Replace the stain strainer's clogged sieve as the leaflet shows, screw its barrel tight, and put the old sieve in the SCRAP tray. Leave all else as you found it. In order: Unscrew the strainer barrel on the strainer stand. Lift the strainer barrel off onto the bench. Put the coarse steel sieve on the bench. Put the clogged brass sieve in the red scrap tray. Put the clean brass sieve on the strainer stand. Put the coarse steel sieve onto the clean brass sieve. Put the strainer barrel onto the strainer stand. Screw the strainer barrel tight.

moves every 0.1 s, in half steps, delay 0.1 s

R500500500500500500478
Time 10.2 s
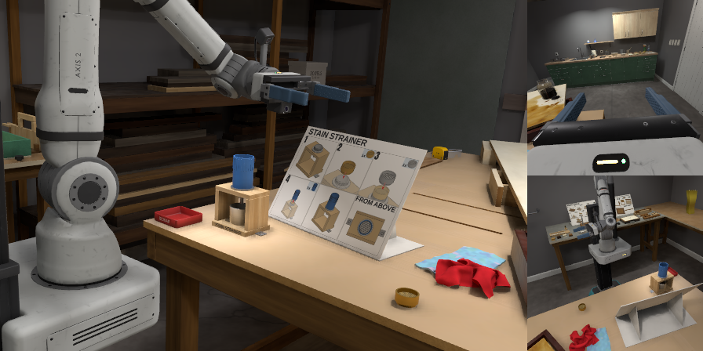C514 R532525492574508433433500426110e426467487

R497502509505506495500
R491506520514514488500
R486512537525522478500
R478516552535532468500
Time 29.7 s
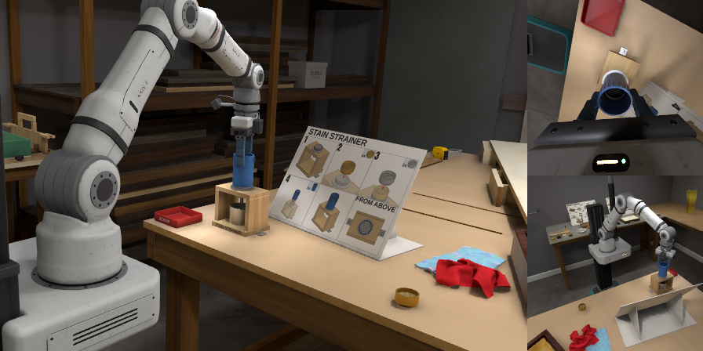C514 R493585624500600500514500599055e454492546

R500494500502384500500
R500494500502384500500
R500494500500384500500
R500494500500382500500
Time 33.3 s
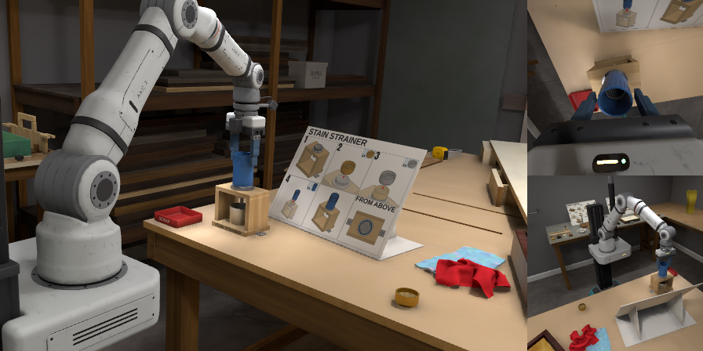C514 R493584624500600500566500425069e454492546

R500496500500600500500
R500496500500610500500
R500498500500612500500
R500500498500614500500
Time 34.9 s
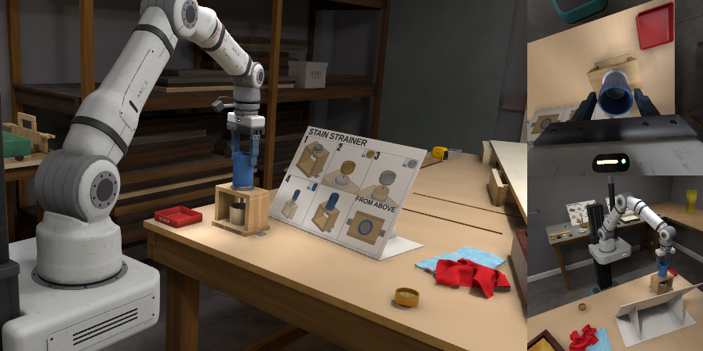C514 R493584624500600500447500585069e454491545

R500500500500612500500
R500500500500612500500
R500500500500614500500
R500500500500614500500
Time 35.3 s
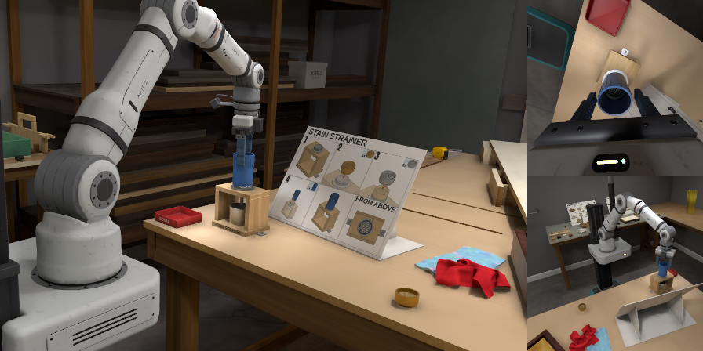C514 R493584624500600500529500596069e454492546

R500500500500596500460
R500500500502552500460
R500500500502514500460
R500498498500500500460
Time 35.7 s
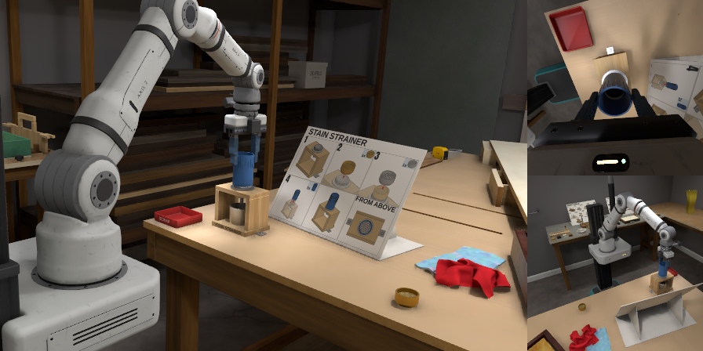C514 R493584624500600500575500566056e454492546

R500498500500498500490
R500498500500500500490
R500498500500482500490
R500496500500436500500
R500496500500398498500
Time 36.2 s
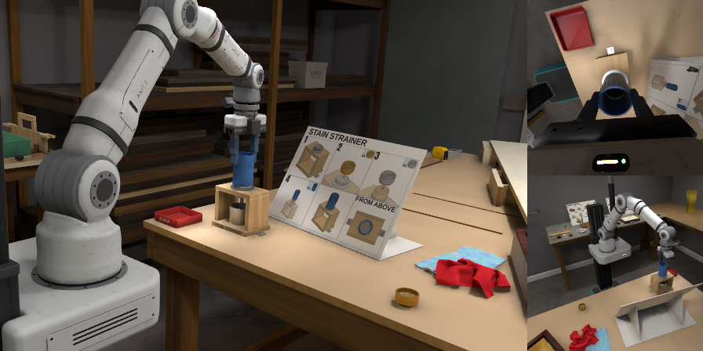C514 R493584624500600500571500570055e454491545

R500496500500384498500
R500494500500384500500
R500494500500384500500
R500494500500384500500
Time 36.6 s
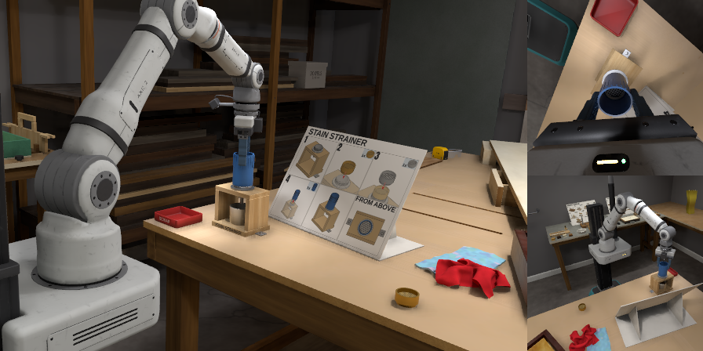C514 R493584624500600500497500600055e454492545

R500494500500382500500
R500494500500382500500
R500494500500384500500
R500494500500384500500
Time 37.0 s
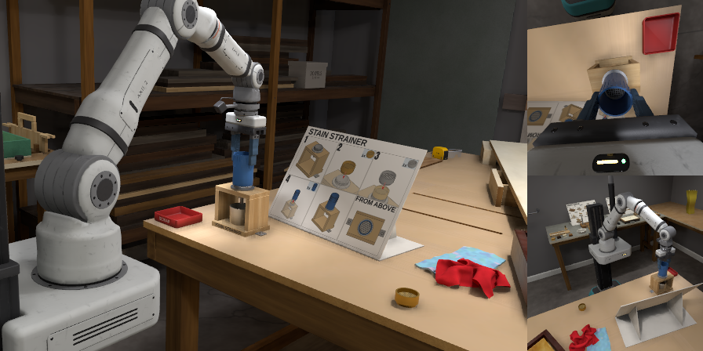C514 R493584624500600500421500561055e454492545

R500494500500384500500
R500494500500384500500
R500494500500382500500
R500494500500382500500
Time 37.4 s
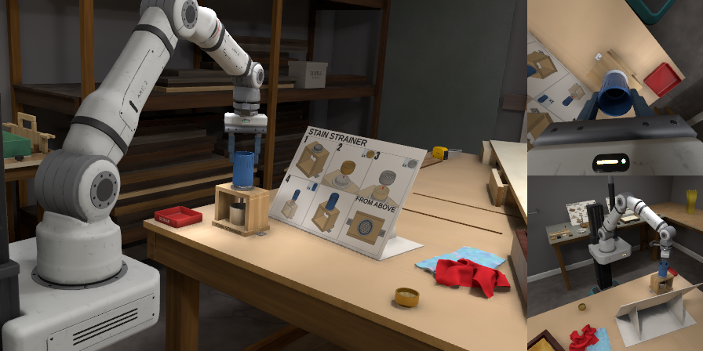C514 R493584624500600500403500478055e454492546

R500494500500384500500
R500494500500384500500
R500494500500384500500
R500494500500384500500
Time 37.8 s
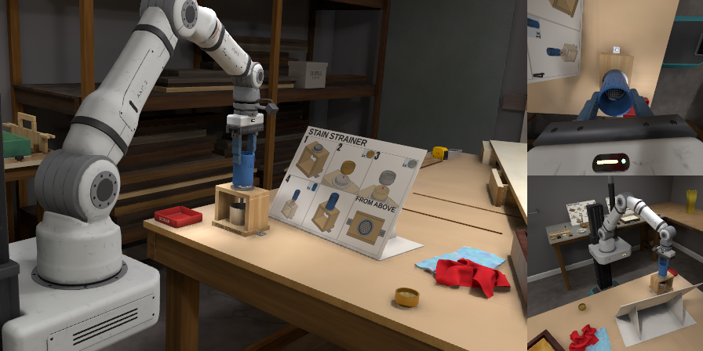C514 R493584624500600500456500410055e454491545

R500494500500382500500
R500492500500382500500
R500490500500384500500
R500494500500402500500
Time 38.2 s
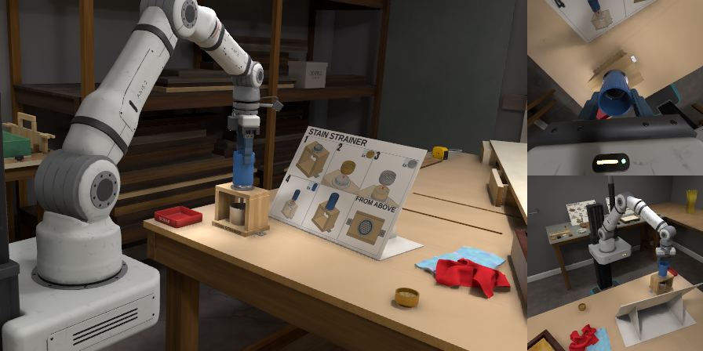C514 R493583624500600500542500409055e454491545

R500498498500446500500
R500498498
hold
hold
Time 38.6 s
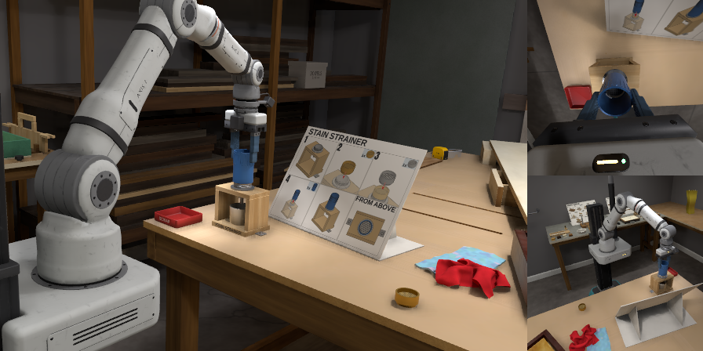C514 R493582624500600500578500437055e454491545

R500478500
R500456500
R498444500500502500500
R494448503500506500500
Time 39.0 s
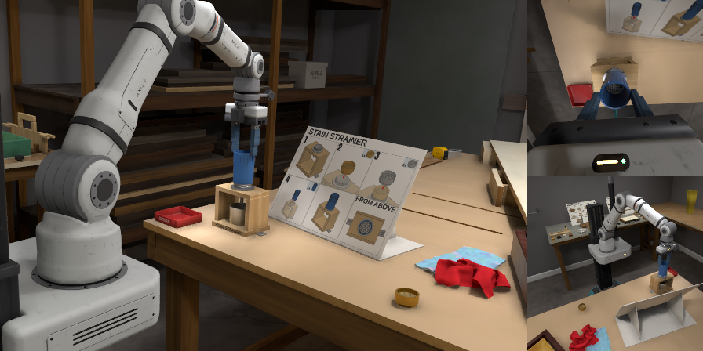C514 R493576624500600500577500437056e454490544

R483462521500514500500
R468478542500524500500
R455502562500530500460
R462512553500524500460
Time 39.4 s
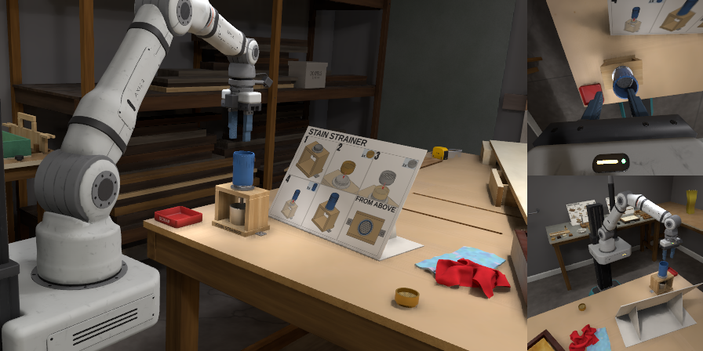C514 R488569630500600500568500427045e452490545

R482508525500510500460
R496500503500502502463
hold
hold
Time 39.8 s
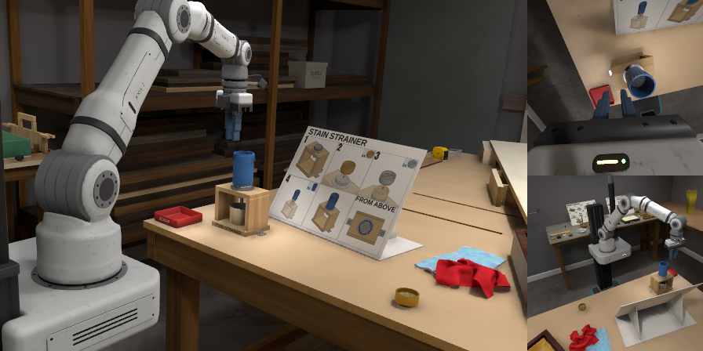C514 R484571635500600500562500422015e450494550

hold
R500498500500500500540
R500498500500500500540
R500500500500500500540
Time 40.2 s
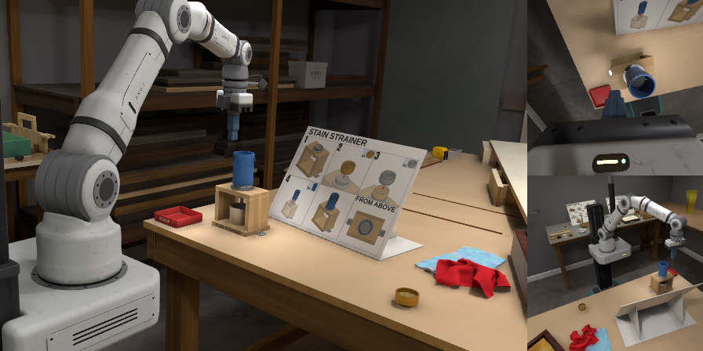C514 R484571635500600500562500422000e450494550

R500500498500500500540
R500500498500500500540
R500500500500500500540
R500500500500500500540
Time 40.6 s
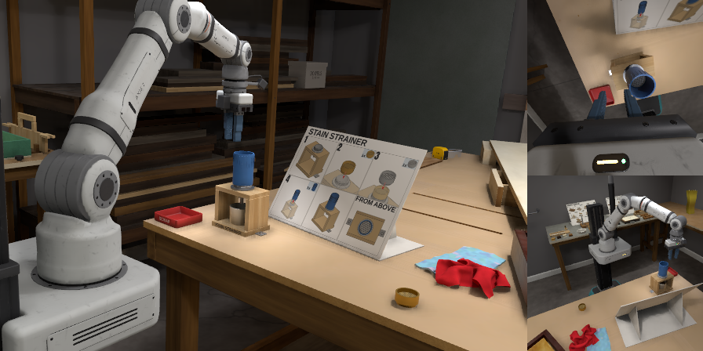C514 R484571635500600500562500422032e450494550

R500498500500500500540
R500498500500500500538
hold
hold
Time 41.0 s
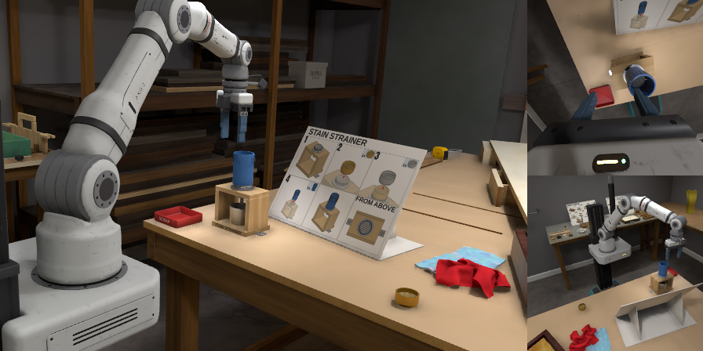C514 R484571635500600500562500422072e451494550

hold
hold
R510500486500500498500
R523500468498500498500
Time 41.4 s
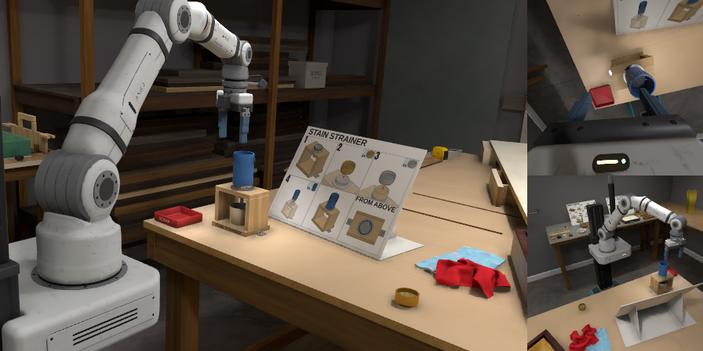C514 R484571635500600500562500422088e451494550

R533506452
R538518447500498500500
R530530459
R515540479502500500488
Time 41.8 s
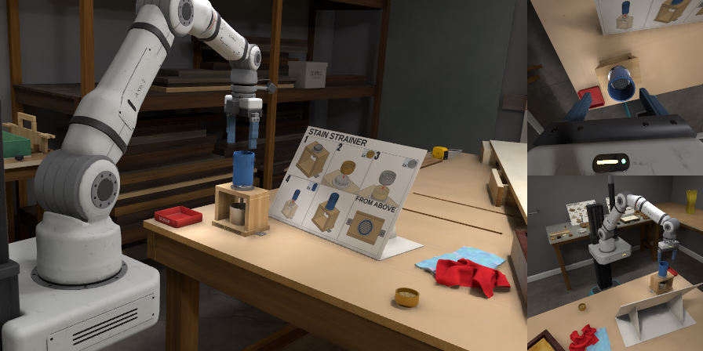C514 R491574625500600499563499422088e452490545

R505546495
R502544500
R500528500
hold
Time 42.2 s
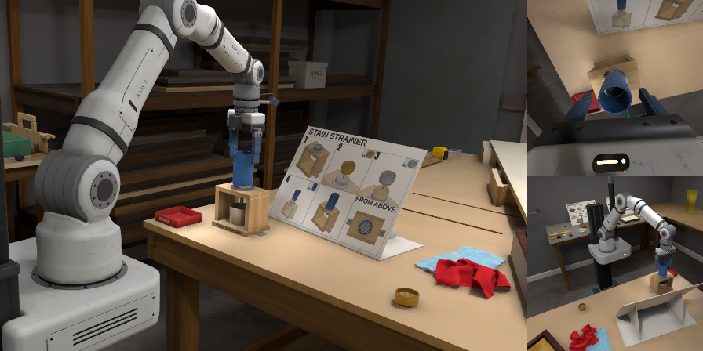C514 R493583624500600500562500422088e454491545

hold
R500500498500500500460
R500500500500500500460
R500500500500500500460
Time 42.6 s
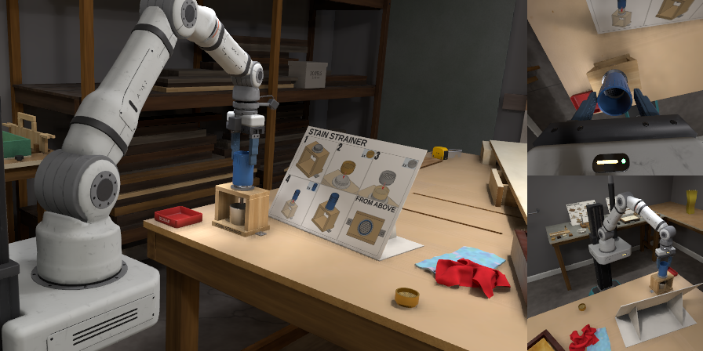C514 R493584624500600500562500422063e454491545

R500500500500500500460
R500500498500500500490
R500500498500500500490
R500500498500500500490
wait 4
R500494500500486500500
R500488500500474500500
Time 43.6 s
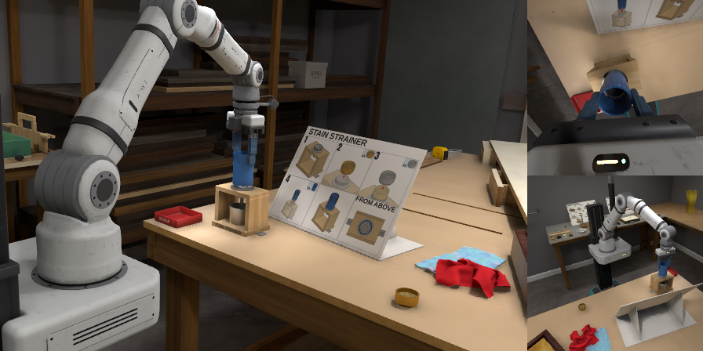C514 R493584624500600500562500422056e454491545

R500488498500480500500
hold
hold
R500494500
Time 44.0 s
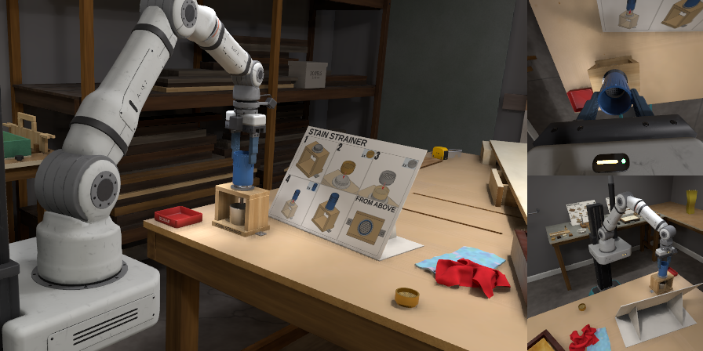C514 R493583624500600500571500430055e454491545

hold
R500496500
R498478498
R498458498
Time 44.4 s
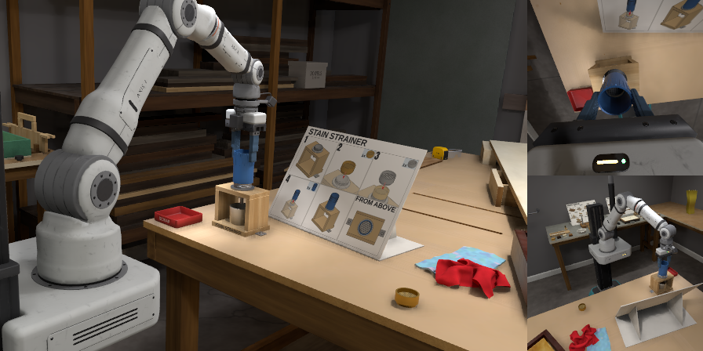C514 R493582624500600500572500430055e454491545

R498446500500502500500
R497446505500504500500
R485458523500512500500
R471476543500520500500
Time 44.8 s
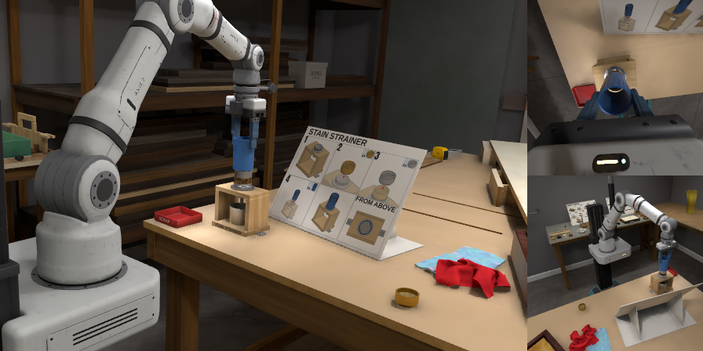C514 R492572624500600500571500429055e453489543

R458500564500526500500
R449520575500530502500
R448548579500534502500
R451574575500536500500
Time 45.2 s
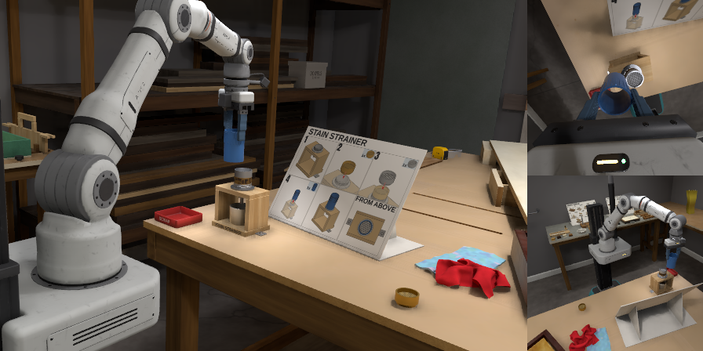C514 R484571637500600500556500417055e450495551

R464592567502536500500
R476600554502536500500
R489608544502536500500
R496610535502534500500
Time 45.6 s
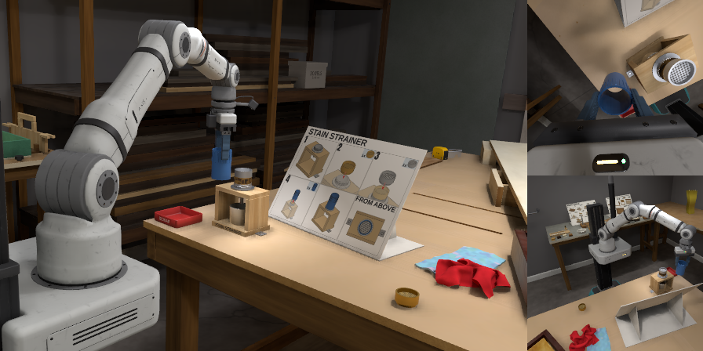C514 R475590651500600500531500405055e449509564

R500596524500530500500
R502574514500526500500
R501550506
R500532502502504500500
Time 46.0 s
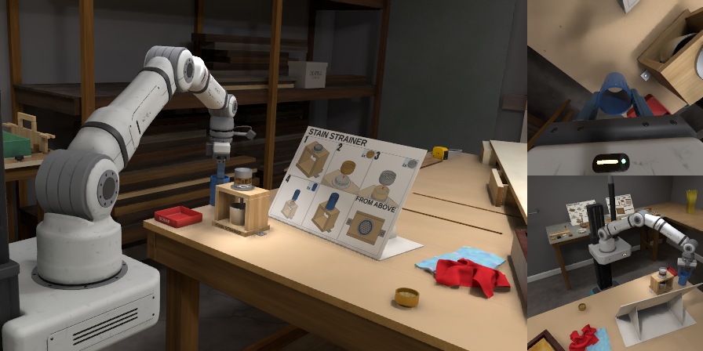C514 R475611657500600499509499400055e450522572

R500514500
hold
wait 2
R500502498
R500504498
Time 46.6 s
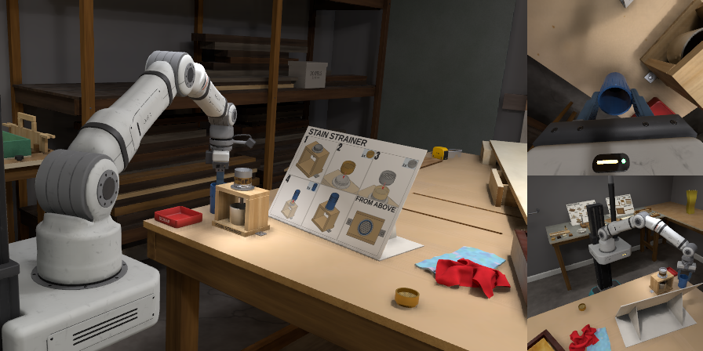C514 R475615657500600500507500400055e450523573

R500498500
hold
hold
hold
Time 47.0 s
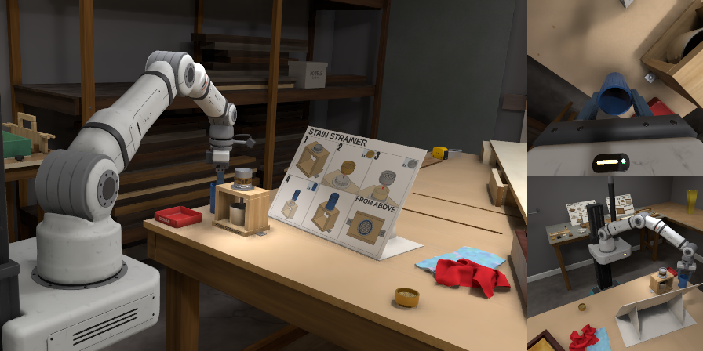C514 R475615657500600500507500400055e450523573

hold
hold
R500500498500500500515
hold
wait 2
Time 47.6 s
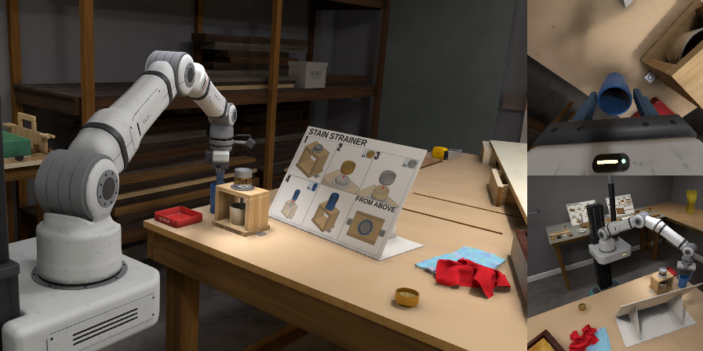C514 R475615657500600500507500400070e451523573

hold
hold
R500478500500500500504
R500458500500504500500
R497456496501516506500
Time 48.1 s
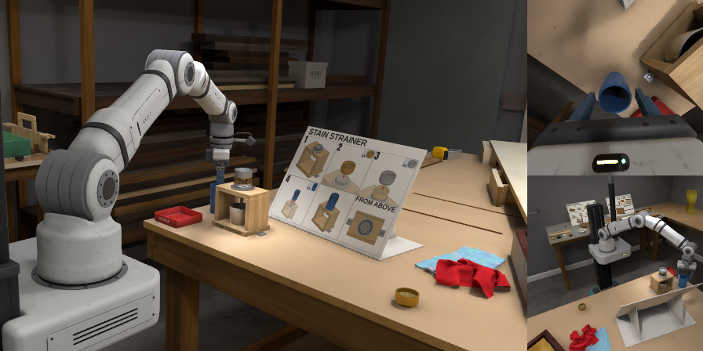C514 R475612657500600500506500400074e450523573

R495466495502532512500
R494472491501552518500
R491470483500564524500
R488468478497570529500
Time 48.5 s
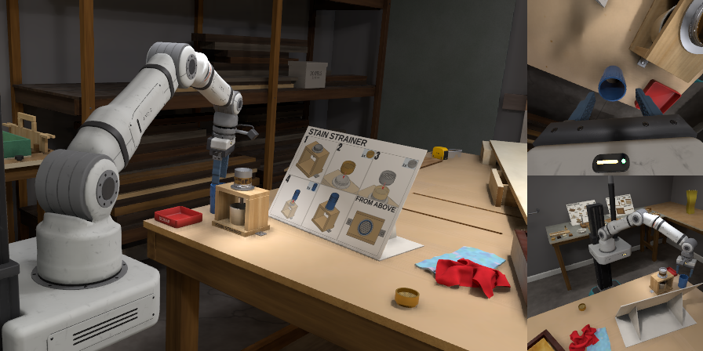C514 R473605656490599502476500403074e452518570

R490468475495572531500
R490470475493572532500
R490468475491572532500
R490468475489572532500
